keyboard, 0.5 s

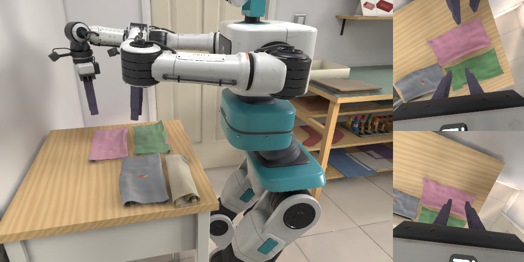R -362 349 955, 5 100 1, -42 1 91, 41. L -202 349 908, -10 99 -2, 4 3 100, 41. Base. Camera 1270, 0 41 91, 100 0 0

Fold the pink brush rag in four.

R> d3 f13 s11 e2 L> a12 f12 w8 q4
